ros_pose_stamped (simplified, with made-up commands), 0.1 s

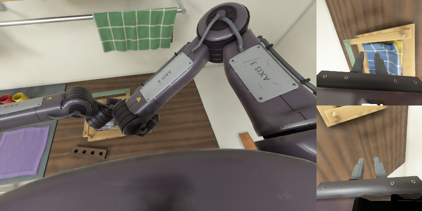R 389 -7 947, 53 -12 -84, 83 -14 55, 24. L 435 133 946, 54 -10 -83, -79 28 -55, 24. Base. Head -8 60. Camera 121 -7 1496, 49 -7 -87, -14 -99 0
right_pose: {position: {x: 0.3892, y: -0.0069, z: 0.9467}, orientation: {x: 0.736, y: 0.614, z: 0.173, w: 0.227}}
right_gripper: {position: 0.0237}
left_pose: {position: {x: 0.4350, y: 0.1330, z: 0.9465}, orientation: {x: -0.564, y: 0.774, z: -0.209, w: 0.198}}
left_gripper: {position: 0.0239}
base: {forward: 0.0000, left: 0.0000, turn_left: 0.000}
head: {pan: -0.138, tilt: 1.049}

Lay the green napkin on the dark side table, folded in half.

right_pose: {position: {x: 0.3980, y: -0.0147, z: 0.9517}, orientation: {x: 0.720, y: 0.623, z: 0.201, w: 0.230}}
left_pose: {position: {x: 0.4399, y: 0.1349, z: 0.9512}, orientation: {x: -0.556, y: 0.772, z: -0.234, w: 0.201}}
base: {forward: 0.0000, left: 0.0000, turn_left: -0.001}
